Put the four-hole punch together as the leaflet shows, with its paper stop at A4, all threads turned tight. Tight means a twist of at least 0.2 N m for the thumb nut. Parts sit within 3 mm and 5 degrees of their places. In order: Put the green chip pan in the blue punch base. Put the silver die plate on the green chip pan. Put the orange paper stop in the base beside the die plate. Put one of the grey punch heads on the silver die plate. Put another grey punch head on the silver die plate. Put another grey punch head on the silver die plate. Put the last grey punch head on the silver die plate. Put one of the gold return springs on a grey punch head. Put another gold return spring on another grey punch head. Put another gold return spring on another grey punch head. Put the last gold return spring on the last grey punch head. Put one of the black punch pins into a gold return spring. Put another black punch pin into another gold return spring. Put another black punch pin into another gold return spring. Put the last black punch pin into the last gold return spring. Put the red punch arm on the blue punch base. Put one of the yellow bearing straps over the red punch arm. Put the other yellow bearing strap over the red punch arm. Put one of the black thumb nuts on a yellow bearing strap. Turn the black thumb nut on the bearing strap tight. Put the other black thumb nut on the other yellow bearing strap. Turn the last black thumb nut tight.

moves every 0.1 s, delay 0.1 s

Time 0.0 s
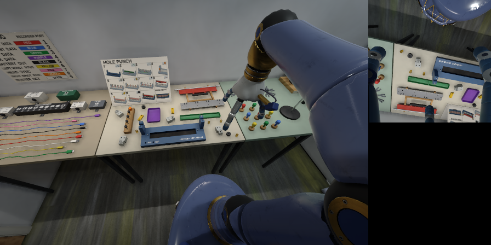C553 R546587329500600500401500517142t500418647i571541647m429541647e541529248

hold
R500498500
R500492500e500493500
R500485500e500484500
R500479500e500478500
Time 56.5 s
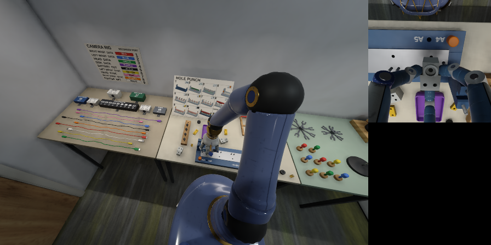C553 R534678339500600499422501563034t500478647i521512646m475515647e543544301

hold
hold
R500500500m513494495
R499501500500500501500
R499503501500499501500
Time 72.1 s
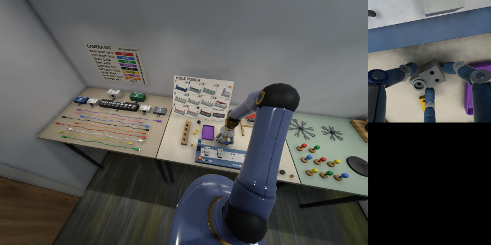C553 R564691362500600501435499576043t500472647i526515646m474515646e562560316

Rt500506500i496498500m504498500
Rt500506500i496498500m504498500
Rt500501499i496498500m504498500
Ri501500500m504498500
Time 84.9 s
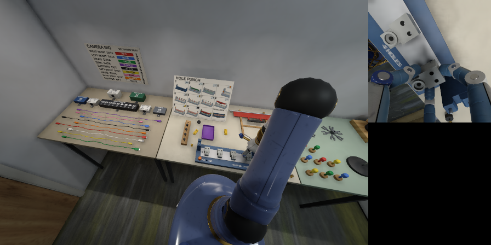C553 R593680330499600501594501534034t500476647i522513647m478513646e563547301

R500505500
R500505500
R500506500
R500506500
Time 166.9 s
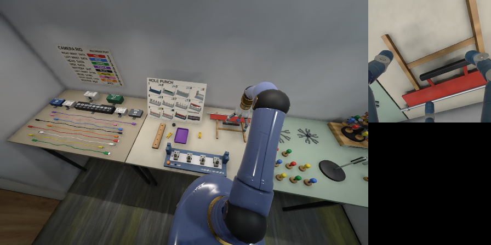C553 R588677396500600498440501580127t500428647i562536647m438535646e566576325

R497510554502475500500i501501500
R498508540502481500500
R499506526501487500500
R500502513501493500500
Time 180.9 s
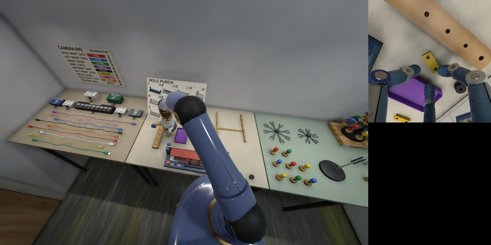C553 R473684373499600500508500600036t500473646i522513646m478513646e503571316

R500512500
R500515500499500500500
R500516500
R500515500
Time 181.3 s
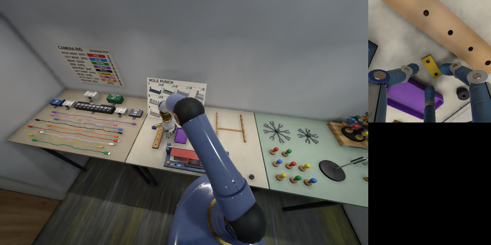C553 R473691373500600499508501600039t500472646i524514646m476514646e503575318

R500510500
R499506500
R498503501
R498502501
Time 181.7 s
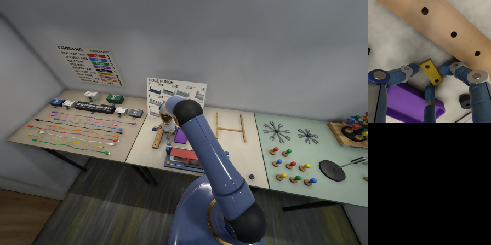C553 R472693373499600499508501600039t500472646i524514646m476514646e502577319

hold
R500501500
hold
hold
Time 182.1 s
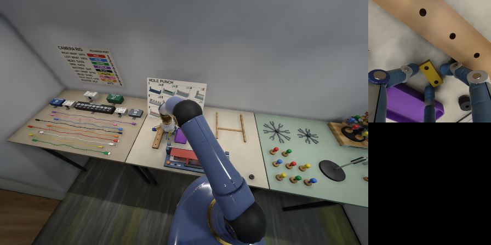C553 R472694374499600499508501600039t500472646i524514646m476514646e502578319

hold
Rt500504500i496498500m503498500
hold
R500501500t500504500m504498500
Rt500504500i496498500m504498500
R500502500t500504500
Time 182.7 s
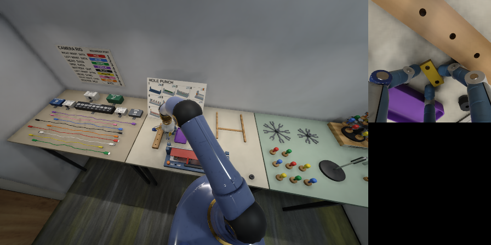C553 R472694374499600499508501600031t500476646i520512646m479512646e502578319

Rt500504500i499499500m504498500
R501501499t500499500i501501500m504498500
Rm504498500
Rm504498500
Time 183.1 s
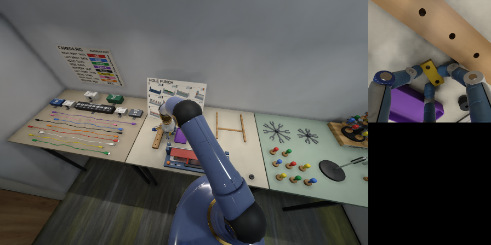C553 R472694374499600500508501600028t500478647i521512646m482510647e502578319

Rt500501500i499500500m501499500
Rt500505499i494497498m505497498
Rt500509497i489494496m509495495
Rt500510496i487493494m512494494
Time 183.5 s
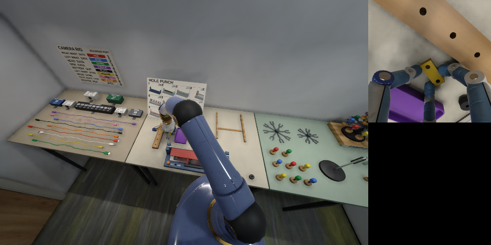C553 R472694374499600500508501600023t500481646i520512646m485507646e502578319

R500501500
Ri487492494
hold
hold
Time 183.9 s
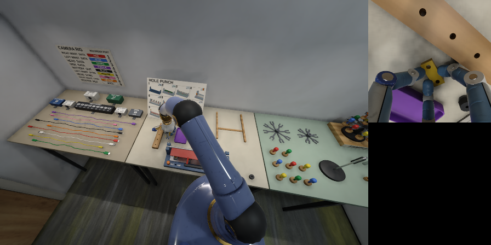C553 R472694374499600499508501600018t500484644i519511646m488503643e502578319

hold
R500495500
R500487499
R501474498i488493495
R501461494500498500500
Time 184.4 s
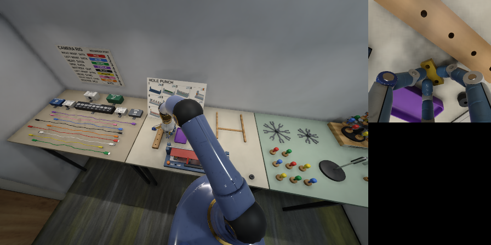C553 R473686373499600500508501600015t500486644i518511645m488502643e503574317

R502452484500493500500
R503450472499488500500i490493495m508501497
R505456458499484499500
R507467450498480499500
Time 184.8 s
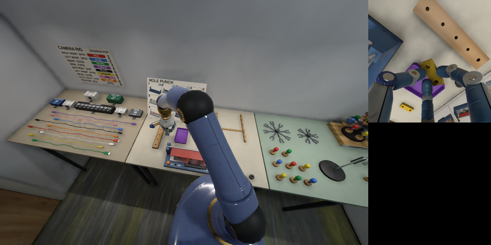C553 R474669362499600500492500600015t500486644i518510645m488502643e508557306

R506481449498479499500
R505493455498481499500
R503500467498487499500
R503502479498492500500
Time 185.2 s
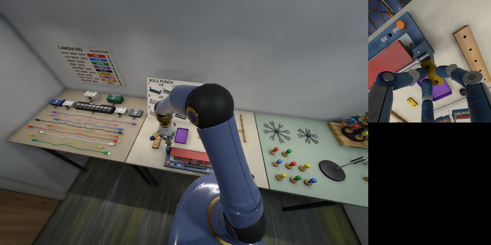C553 R476664343500600498466502594015t500486644i518510645m488502643e513546296

R502502489498496500500
hold
hold
hold
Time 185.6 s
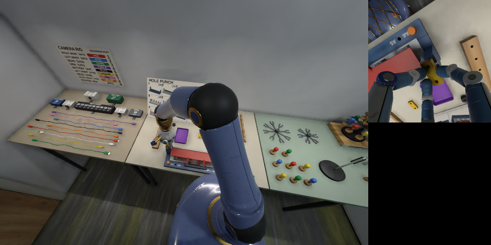C553 R476664341500600497463503593015t500486644i518510645m488502643e513546295

R499500501499500497500
R498500501499499494500
R497501500498499491500
R498501500498499489500
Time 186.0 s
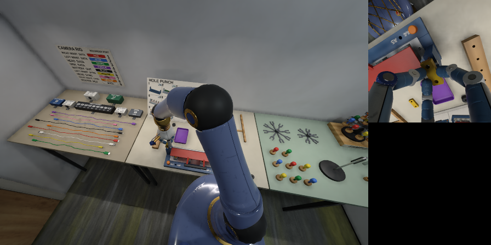C553 R476665341508600495463507593015t500486644i518510645m488502643e509548296

R497500501498499489500
R497500501498500490500
R498501500498500492500
R499501500499500494500i490493496
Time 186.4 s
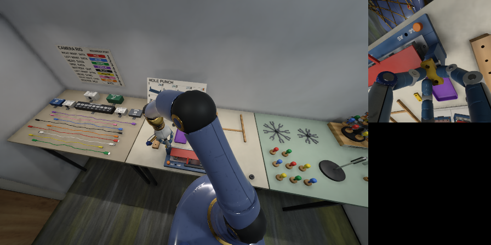C553 R475665341523597492464516592015t500486644i518510645m488502643e503553298

R500500500
hold
Ri490493495
hold
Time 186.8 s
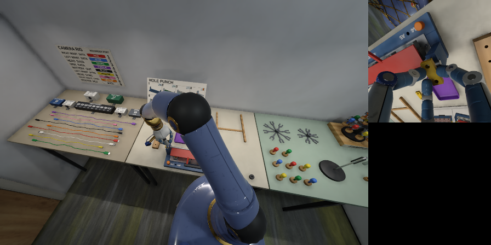C553 R475665341525597492464517592015t500486644i518510646m488502643e502554298

hold
R500500500499500501500
R500501500498500502500
R500503500
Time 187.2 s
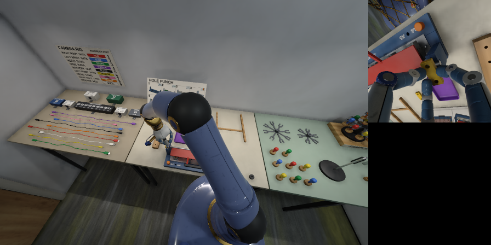C553 R475665341524597491464517592015t500485644i518510646m488502643e502554299

R500504499499499501500
R500504499m508502497
R500504500500500501500
R500505500
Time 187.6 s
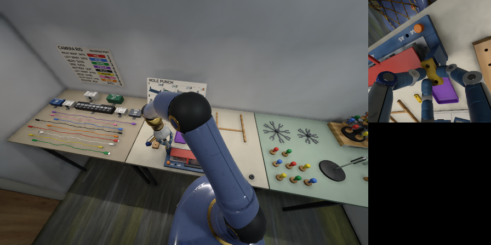C553 R475667341522597490463518591014t500487643i517509645m487501644e502554299

R500505500
R499504500t500502500i490496496m510501497
R499505500m510501496
hold
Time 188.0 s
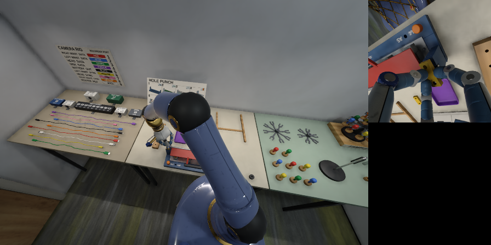C553 R475669341522597490464518591011t500489643i514507644m486501645e502555300

Rt500499501i495498499m508502497
R500500500t500496502i498499500m505504499
hold
hold
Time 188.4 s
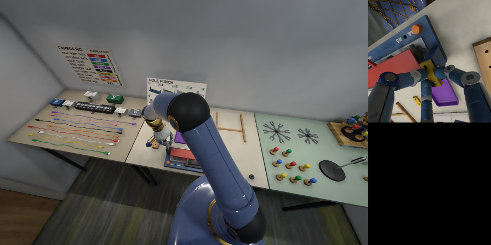C553 R475669341522597490463518591014t500486644i515509645m486501645e502555300

Rt500499500i497498499
hold
Rm504501499
Rt500499500i498499499m502502499
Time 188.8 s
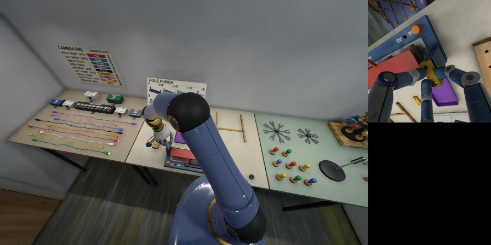C553 R475669341522597490463518591015t500485644i515509645m486502645e502555300

Rt500494502i503501501m497506501
Rt500490502i507504501m492508501
Rt500490502i507504502m491509502
Rt500494501m494508501
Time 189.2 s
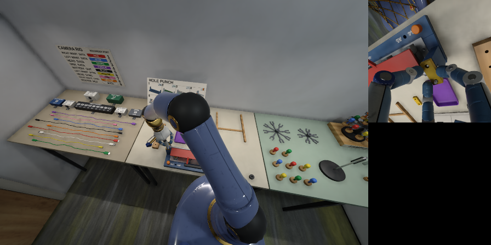C553 R475669341522597490463518591032t500475646i521512646m478510646e502555300

Rm498505501
Rm500502500
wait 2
R500498500500500501500
R500496500501500503500
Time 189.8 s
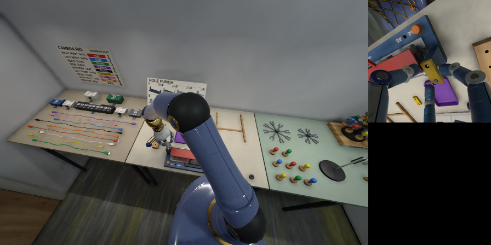C553 R475669341522597490463517591036t500474647i522513647m478513646e502555300

R501494500503500507500
R502493499505500510500
R502493499505500512500
R502494499505500512500
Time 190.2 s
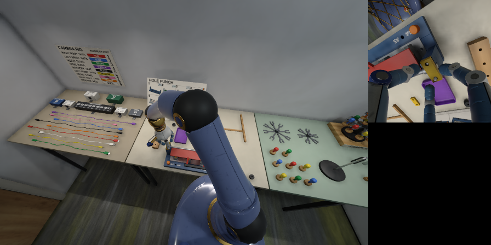C553 R475666341511599495462509592036t500474647i522513647m478513646e508549297

R501497500503500509500
R500498500502500505500
hold
R500500499500500501500
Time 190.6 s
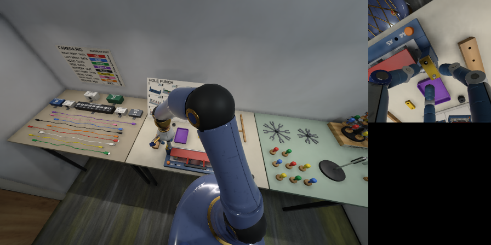C553 R475665341500600500462500592036t500474647i522513647m478513646e512546295

hold
hold
hold
Rt500492503i507504503m493504503
Rt500474505i523513505m477513505
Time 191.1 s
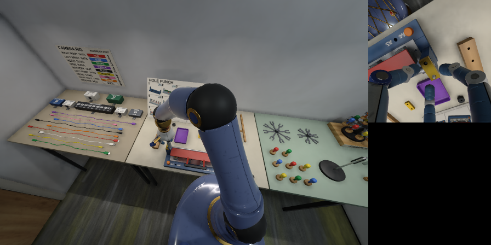C553 R475665341500600500462500592045t500469649i526515649m474515648e512546295

Rt500456502i538522502m462522502
Rt500457497i540523496m460523497
Ri528516495m472516495
Rt500484496i514508496
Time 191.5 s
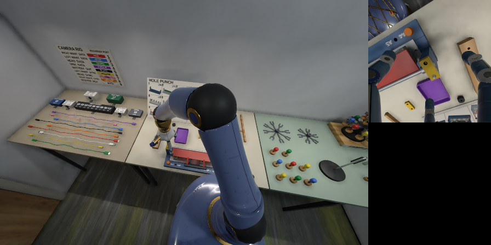C553 R475665341500600500462500592136t500424648i566538648m434538648e512546295

hold
hold
Rt500501500
R501499501t500505500i498499500m502499500
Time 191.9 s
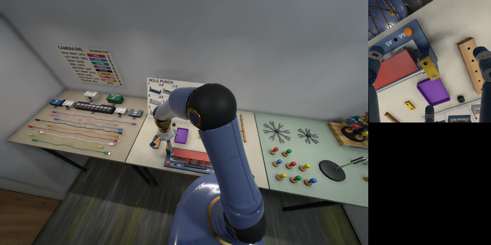C553 R475665341500600500462500592142t500418647i570541647m429541647e512546295

R504496503500498500500t500510500i493496500m507496500
R509493505500495500500t500512500i491495500m510494500
R517494511500490500500t500511500i491495499m509495499
R525496516500486500500t500508500i492495499m509495499
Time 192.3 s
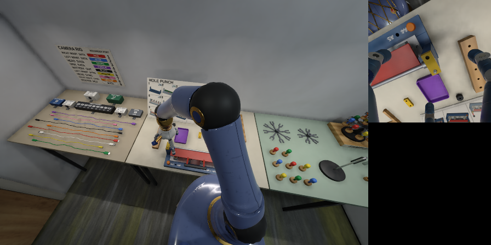C553 R480663345499600500452500588121t500432647i560534647m441534647e515545296

R532499521500482500500t500506500i491495500m510494500
R538501525500478500500t500505500i490494500m511494500
R540505527500476500500t500505500i490494500m511494500
R541510527500476499500t500506500i490494500m510494500
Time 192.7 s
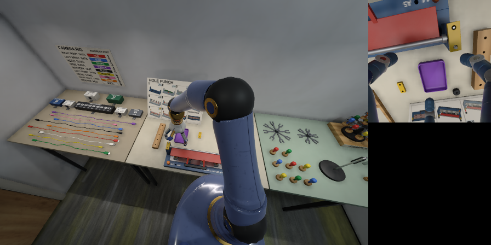C553 R496664355499600500426500568098t500439647i548528647m454527646e524546301

R541518527500477499500t500508500i490494500m510494500
R540524527500477500500t500508500i490494498m510494496
R540529526500477500500t500509500i490494494m510494492
R540531526501477500500t500509500i490494490m511494488
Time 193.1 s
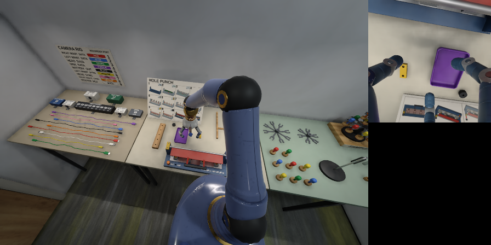C553 R511673365499600499409500542074t500448647i537521644m465520643e534553312

R534529523501480500500t500509499i489494488m510494490
R528524519501483500500t500511493i491495491m503498494
R520517513501488500500t500512490i497498496m503498498
R513510508501493499500t500512488i498499499m502499499
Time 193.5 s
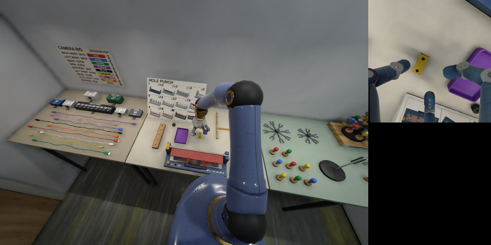C553 R523684374499600499402499518050t500462641i526515633m473515633e542562321

R505504503t500510493m502499499
R501501500500499500500t500502501i495497498m504498498
Rt500495504i499500500m501499500
Rt500499498
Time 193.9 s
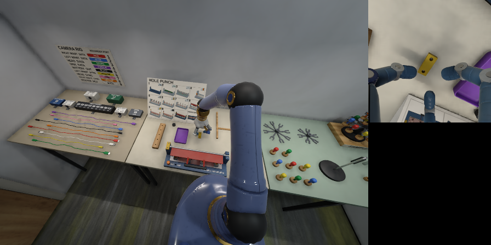C553 R525685375499600500401499515041t500468637i523513632m476514632e543563321

Rt500503496
R500500500t500505496
R500505500t500501499i498498499m503499499
R499510500t500502499i501500500m500501500
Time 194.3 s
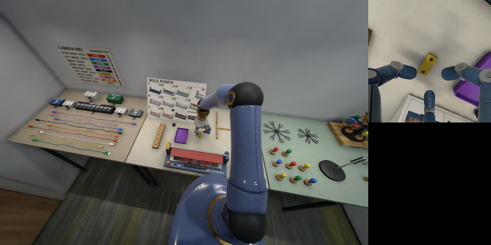C553 R524687375499600500401499515040t500470633i523513632m477513632e543564322

R499516501501501500500
R499519501i501501501m499500501
R499519500
R499516500
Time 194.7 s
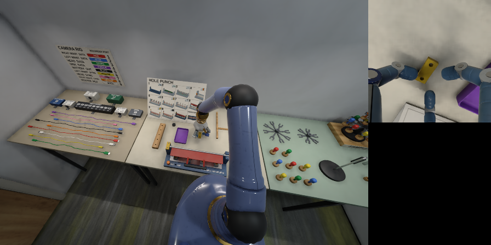C553 R524694375499600500401499516040t500472632i524514633m476514633e542568325

R500511500
R500506500
R500503500
hold
